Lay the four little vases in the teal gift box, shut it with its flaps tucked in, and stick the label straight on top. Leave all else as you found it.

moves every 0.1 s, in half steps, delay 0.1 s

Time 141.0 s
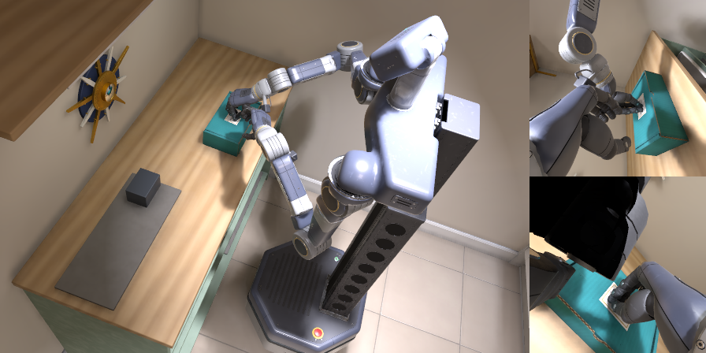C551 R515787542494600507401494509000t512544623i522548625m504553625r488551622l472553610e610733579 L524766509448575540476532409040t515481624i521426625m504426626r488426622l472424609e577782416

R508468504t501495501i501507502m500504501r500506500l499505500
R518446527500498507500t501483502i501516502m500510500r500511500l498514501
R535434549498498516500t501476501i501521501m500522501r500521500l500521500e585464508
R551442569497500521500t500480500i500519500m500517499e619466497
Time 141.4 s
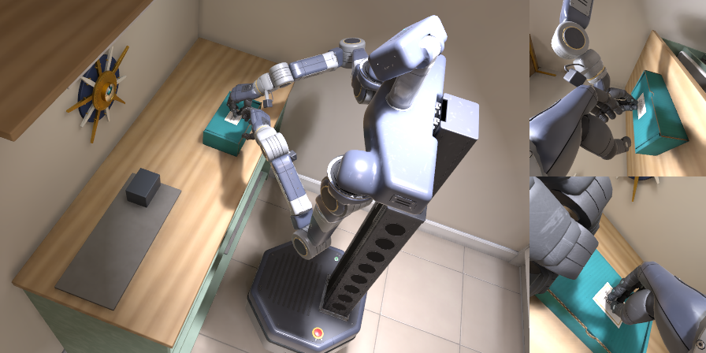C551 R516781544493599507401492508003t513539624i523555627m504557626r488556622l471559610e614729580 L524766509448575540476533409040t515481624i521426625m504426626r488426622l472424609e577782417

R560458582497498524500t500488500i499512499m500511500r500513500e634470480
R560468585495498525500t501495500i498506499l501504499e627458470
R554470580497498524500t501499500m500501500e604442468
R543476563498500518500t501500500e570442475
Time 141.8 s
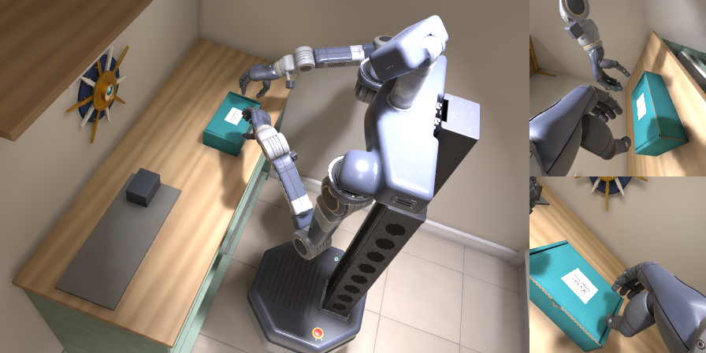C551 R528770562475597504403475507041t513519624i522574626m504574626r487574622l472575610e641721577 L525766509448575541476532409040t515481624i521426625m504426626r488426622l472423609e577782416

R528484541499500513500l500501500e538452484
R513492520t501501501i499499500e517474493
Ri499499499e502494499
hold
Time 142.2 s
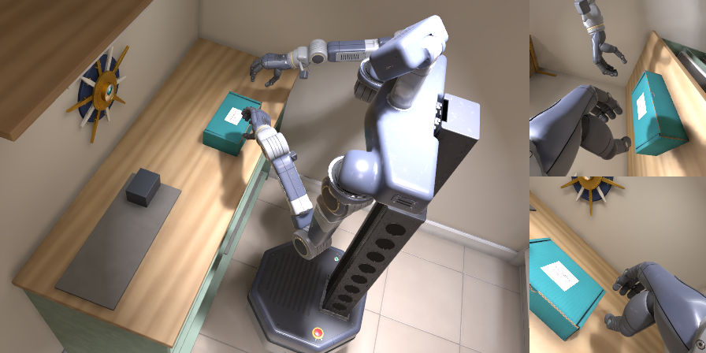C551 R534767572466594503406465507041t514519624i521575626m504574625r487575622l472577609e652711573 L524766509448575541476533409040t515481624i521426625m504426626r488426622l472424609e577782416

hold
hold
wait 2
R501498494
hold
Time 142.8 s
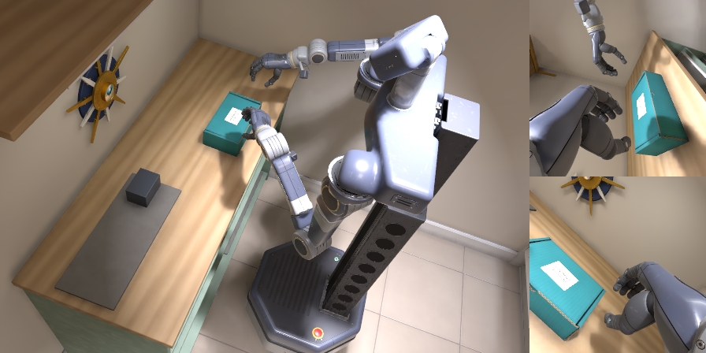C551 R534767572466594503406466507040t515520625i521574625m504574625r487575622l472577609e652711573 L524766509448575540476532409040t515481624i521426625m504426626r488426622l472423609e577782416

R501498497
hold
hold
hold
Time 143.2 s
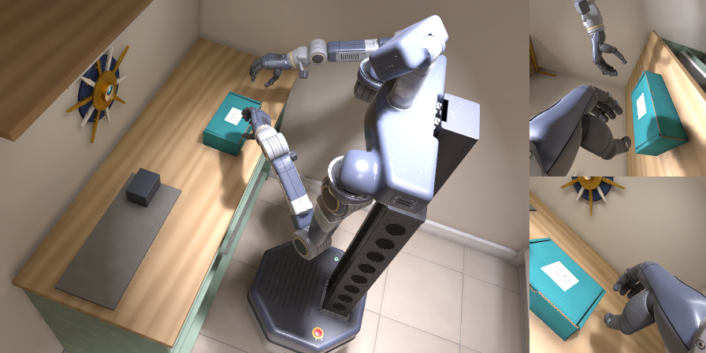C551 R534767572466594503406466507040t515520625i521574625m504574625r487575622l472577609e652711573 L524766509448575540476532409040t515481624i521426625m504426626r488426622l472423609e577782416

hold
hold
hold
hold
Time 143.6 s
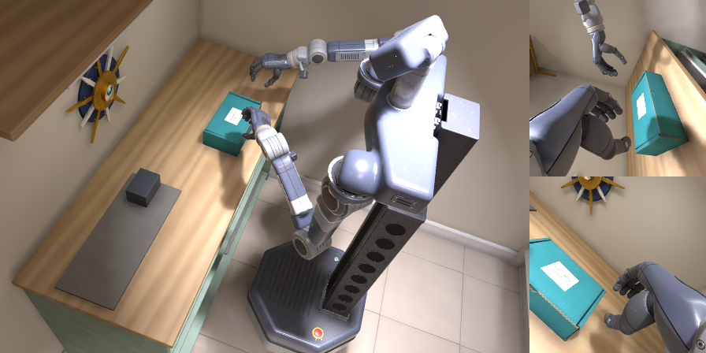C551 R534767572466594503406466507040t515520625i521574625m504574625r487575622l472577609e652711573 L524766509448575540476532409040t515481624i521426625m504426626r488426622l472423609e577782416

done
